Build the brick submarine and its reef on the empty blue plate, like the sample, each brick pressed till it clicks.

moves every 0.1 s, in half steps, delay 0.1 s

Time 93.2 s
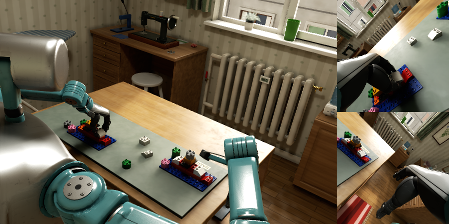C527 R562645421500600500561500579096t515488623i521606624m504606625e536611330 L448671524500600500442500419026t515473624i521433625m504432625e360628513

L495506506
hold
L500506500
L500506500
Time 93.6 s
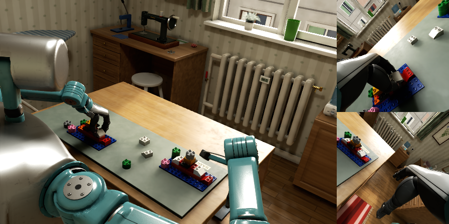C527 R562645421500600500561500579096t515488623i521606624m504606625e536611330 L448672524500600500442500419026t515473624i521433625m504432625e360629513

L500506500
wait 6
L498504499
L496504500
L496504500500498500500
hold
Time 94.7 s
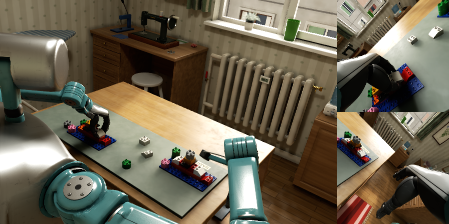C527 R562645420500600500561500579096t515488623i521606624m504606625e536611330 L447672524501600500442500419025t515473624i521433625m504432625e359629513

hold
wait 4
L498508499t503469489i499522493m500510497
L498516499t503468487i499522492m500511496
L498524499
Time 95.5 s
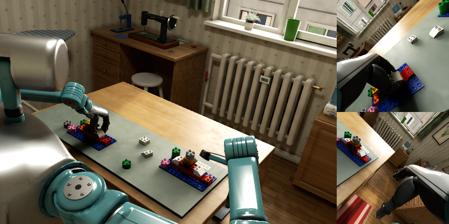C527 R562645420500600500561500579096t515488623i521606624m504606625e536611330 L447673524501600500442501418025t515473624i520433625m504432625e359629513

L497530501i500523492m501511496
L497526501
L497526501
hold
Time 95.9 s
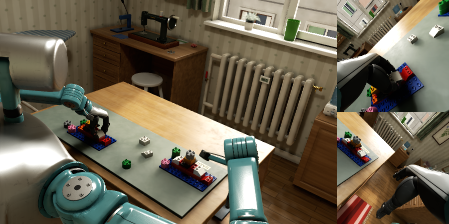C527 R562645420500600500561500579096t515488623i521606624m504606625e536611330 L447674525502600501442502418025t515474624i521434625m504433624e359630512

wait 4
L498520499t502483496i499511497m500505499
L500514500t500499500i500501500m500501500
L500508500t500501500i500499500m500499500
L500502500t500501500i500498500m500498500
L500496500t500501500i500498500m500498500
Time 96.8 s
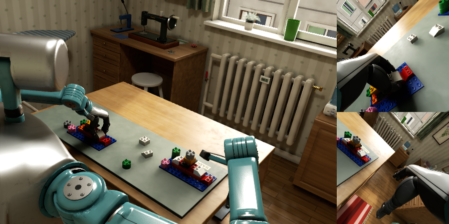C527 R562645421500600500561500579096t515488623i521606624m504606625e536611330 L447674525500600500442500418029t514476624i521432625m504432625e359630513

L502490501t500502500i500498500m500497500
L503474499t500507500i500493500m500493500e504482505
L512456495500502500500m500494500
L542458484500508500500t501504500
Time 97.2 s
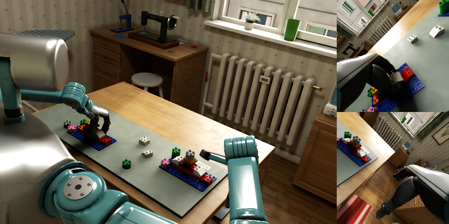C527 R562645421500600500561500579096t515488623i521606624m504606625e536611330 L448670524500600500442500418038t514480624i521427625m504426625e360627513

L575472474500514500500
L592488467500518500500
L596494464500518500500
L596500464500518500500e590498497
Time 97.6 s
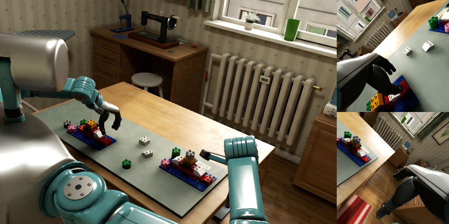C527 R562645421500600500561500579096t515488623i521606624m504606625e536611330 L460665520500600500436500424043t515483624i521424625m504424625e372627515

L593502465500518500500
L587506467500518500500
L578508471501514498500
L568508474501512498500
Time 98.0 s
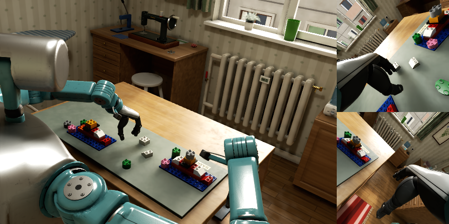C527 R562645421500600500561500579096t515488623i521606624m504606625e536611330 L482666512499600500425499434043t515483624i521424625m504424625e394628512

L559508477501512498500
L550510481501510498500
L541512486500508500500
L528514490500506500500
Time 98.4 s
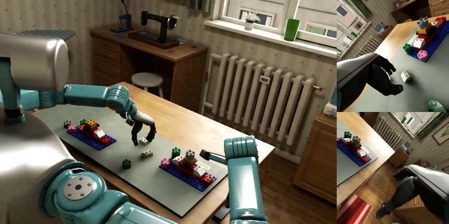C527 R562645421500600500561500579096t515488623i521606624m504606625e536611330 L493668507500600500420500439043t515483624i521424625m504424625e403629509

L517514493
L508510497
hold
hold
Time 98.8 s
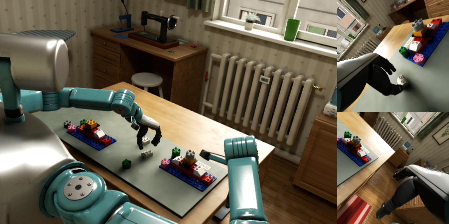C527 R562645421500600500561500579096t515488623i521606624m504606625e536611330 L497670506500600500419500441043t515483624i521424625m504424625e405629508

hold
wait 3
L500528500e498506499
L500552500500498500500
L500550500
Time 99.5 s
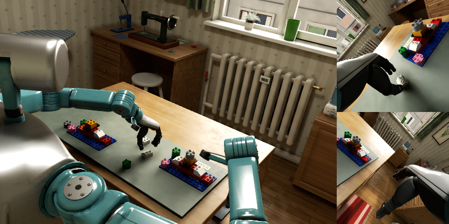C527 R562645420500600500561500579096t515488623i521606624m504606625e536611330 L497674506500600500419500441043t515483624i521424625m504424625e405631507

L500530500
L500514500
hold
hold
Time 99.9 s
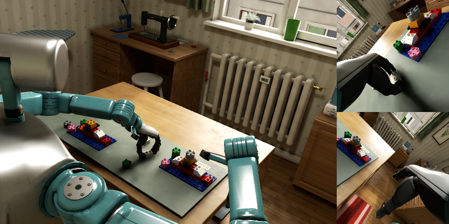C527 R562645420500600500561500579096t515488623i521606624m504606625e536611330 L497679506500600500420500440043t515483624i521424625m504424625e405633507

hold
Lt500494500i500506500m500505500
Lt500489500i500511500m500510500
Lt500488500i500512500m500511500
Lt500496500i500502500m500504501
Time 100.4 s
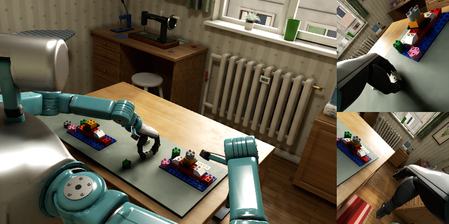C527 R562645421500600500561500579096t515488623i521606624m504606625e536611330 L497679506500600500420500440028t515475624i521432626m504432625e405633507

Lt500494499i500504499m500499500
Lt501484495i499509497m500502498
Lt502475492i499516495m500506497
Lt502477492m500507497
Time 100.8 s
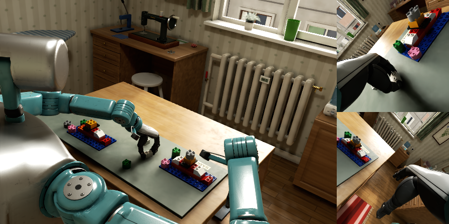C527 R562645421500600500561500579096t515488623i521606624m504606625e536611330 L497679506500600500420500440026t515473624i521432625m504431625e405633507

L492488503t503476492i499519494m500510497
L479466509500498500500
L458448521500494500500
L433442533500490500500
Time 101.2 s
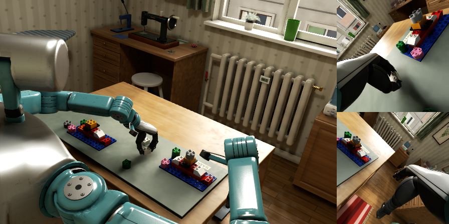C527 R562645421500600500561500579096t515488623i521606624m504606625e536611330 L493673508500600500421500439026t515473624i520433625m504432625e401631509

L415444541500490500500
L407450544500490500500e416470526
L403456544499488502500
L402460546499486502500
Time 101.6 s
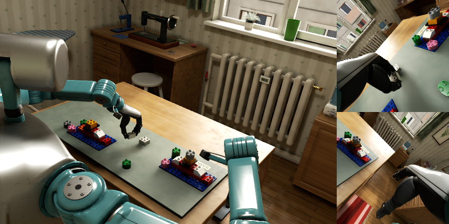C527 R562645421500600500561500579096t515488623i521606624m504606625e536611330 L474663517501600500426501433026t515473624i520433625m504432625e384626514

L399466546499488502500
L399470546500488500500
L398476548500488500500
L398484548499486502500e405480487
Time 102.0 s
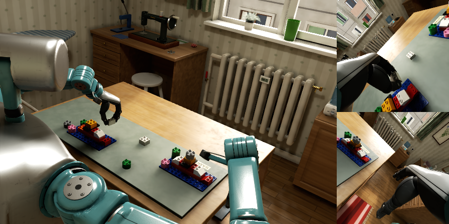C527 R562645421500600500561500579096t515488623i521606624m504606625e536611330 L456657525501600500432501427026t515473624i520433625m504432625e369623515

L399496546501486503500
L405508543502488501500
L420524537499490502500
L439540531499492502500t501476492
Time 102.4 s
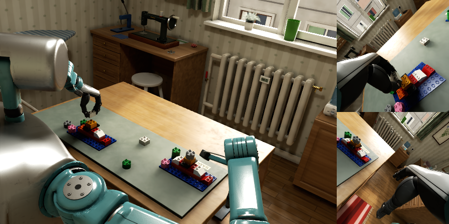C527 R562645420500600500561500579096t515488623i521606624m504606625e536610330 L435657535500600501438501421026t515473624i520433625m504432625e349621511

L460550520
L479554509500498500500
L491548504
L499538502
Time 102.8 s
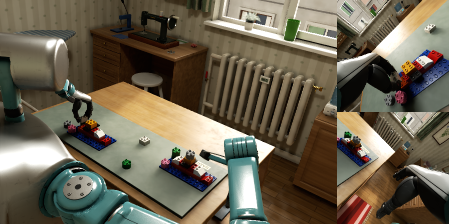C527 R562645420500600500561500579096t515488623i521606624m504606625e536610330 L428668538500600500441500419026t515473624i520433625m504432625e340623507

L500524500
hold
hold
hold
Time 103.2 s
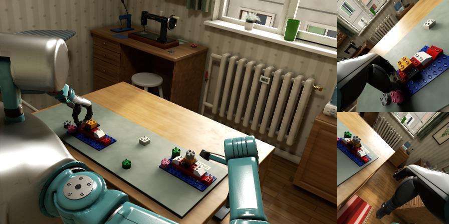C527 R562645421500600500561500579096t515488623i521606624m504606625e536610330 L428671538500600500441500419026t515473624i520433625m504432625e340624507

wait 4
L505502498500498500500
L511504497498498499500
L511506497498498499500
L503506499
L500508500
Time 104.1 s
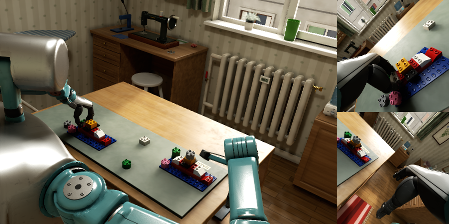C527 R562645421500600500561500579096t515488623i521606624m504606625e536610330 L429672538500600500442500419026t515473624i520433625m504432625e342625507

L500508500
hold
L500504500
hold
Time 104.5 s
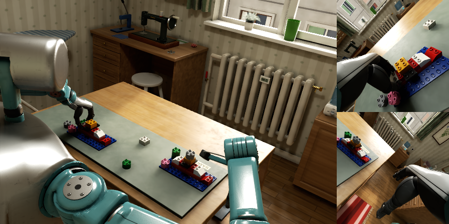C527 R562645420500600500561500579096t515488623i521606624m504606625e536610330 L429672538501600500442500418026t514474624i520433625m504432625e342625507

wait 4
L500510500t503470489i500521493m500510497
L500516500t503469488i500522492
L500524500t503468488m501510496
L500530500
L500528500
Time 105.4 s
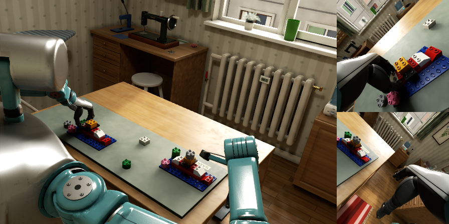C527 R562645420500600500561500579096t515488623i521606624m504606625e536610330 L429673538501600500442501418025t514474624i521434625m504433625e342625507

hold
hold
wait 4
L498518499t502483495i500510497m500505499
L500512500t500499500i500501500m500501500
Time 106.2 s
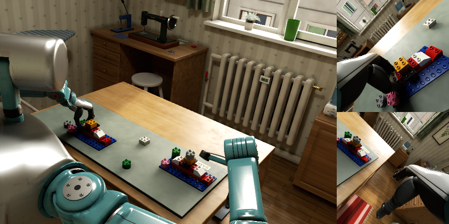C527 R562645420500600500561500579096t515488623i521606624m504606625e536610330 L429674538501600501442501418025t514474624i521434625m504433624e342626507

L500508500t500501500i500499500m500499500
L500502500t500501500i500498500m500498500
L501496498t500501500i500498500m500498500
L500490500t500502500i500498500m500497500
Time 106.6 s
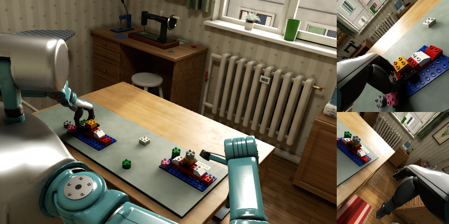C527 R562645421500600500561500579096t515488623i521606624m504606625e536611330 L429674538500600500442500418030t514477624i521432625m504432624e342626507

L499472502t500507500i500493500m500492500
L491452504500502500500t501506500i500493500m500493501e491476500
L465454515500508500500t501504500m500496501e466468487
L439468527500514500500m500499501
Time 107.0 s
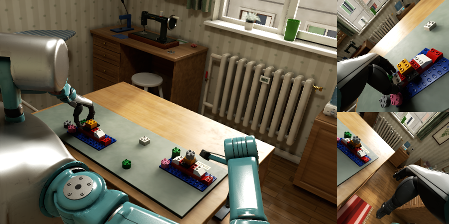C527 R562645421500600500561500579096t515488623i521606624m504606625e536611330 L428667539501600500441500419042t515483624i521425625m504424625e339622507

L429488533500516500500i500499500
L435502529500516500500
L449514523502512501500
L461520518502508501500
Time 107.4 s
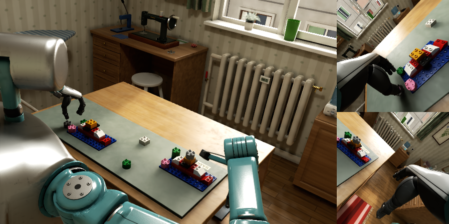C527 R562645421500600500561500579096t515488623i521606624m504606625e536610330 L416665544500600500433500426044t515483624i521424625m504424625e330618501

L474524511500506500500
L486522506
L497516501
hold
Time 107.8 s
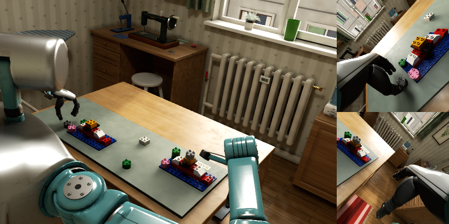C527 R562645421500600500561500579096t515488623i521606624m504606625e536610330 L410669547500600500430500429044t515483624i521424625m504424625e327618498

hold
hold
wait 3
L499522502
L497542501499500502500
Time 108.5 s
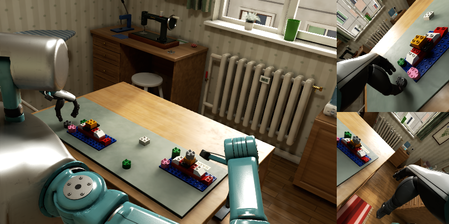C527 R562645421500600500561500579096t515488623i521606624m504606625e536610330 L410670547500600500430500429044t515483624i521424625m504424625e327618499

L498544499
L500528500
L500514500
hold
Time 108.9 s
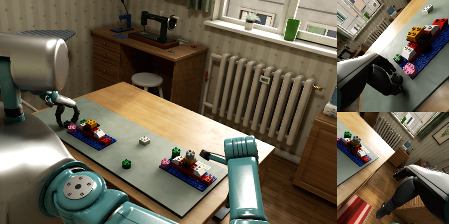C527 R562645421500600500561500579096t515488623i521606624m504606625e536610330 L410677547500600500430499429044t515483624i521424625m504424625e327620499

hold
hold
Lt500494500i500505500m500506500
Lt500488500i500510500m500511500
Lt500488500i500511500m500511500
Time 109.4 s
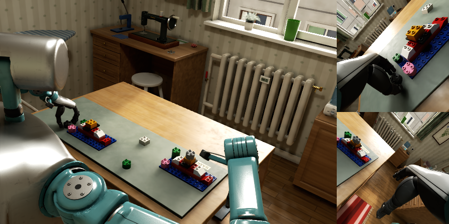C527 R562645421500600500561500579096t515488623i521606624m504606625e536610330 L410678547500600500430499429039t515481624i521427625m504427625e327620499

Lt500498500i500501500m500501500
Lt501494498i500502499m500501499
Lt501489497i500505498m500502498
L501486498t501488497i500508498m500504498
